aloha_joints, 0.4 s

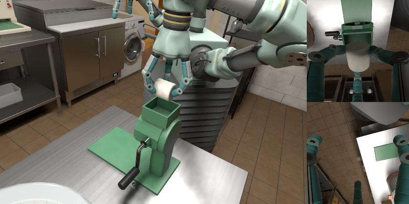R joints 131 9 -71 88 -105 146 127, 313 12 414, 0 0 -100, 0 100 0, 142, tips 0 -82 147, 71 41 147, -71 41 147. L joints 15 122 12 112 -95 126 -127, 276 431 317, 1 0 -100, -32 -95 0, 48, tips 0 32 147, 29 -17 147, -25 -15 146. Torso joints 308. Camera 430 865 561, -24 -81 -54, -97 21 11
[0.257, 2.126, 0.212, 1.959, -1.650, 2.193, -2.223, 0.33, 0.000, 0.032, 0.147, 0.029, -0.017, 0.147, -0.025, -0.015, 0.146, 2.284, 0.149, -1.232, 1.528, -1.841, 2.543, 2.211, 1.00, 0.000, -0.082, 0.147, 0.071, 0.041, 0.147, -0.071, 0.041, 0.147, 0.308]

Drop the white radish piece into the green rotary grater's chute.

[0.260, 2.087, 0.194, 2.003, -1.669, 2.167, -2.177, 0.23, 0.000, 0.020, 0.142, 0.015, -0.004, 0.140, -0.017, -0.010, 0.143, 2.284, 0.147, -1.231, 1.528, -1.841, 2.543, 2.212, 1.00, 0.000, -0.082, 0.147, 0.071, 0.041, 0.147, -0.071, 0.041, 0.147, 0.308]
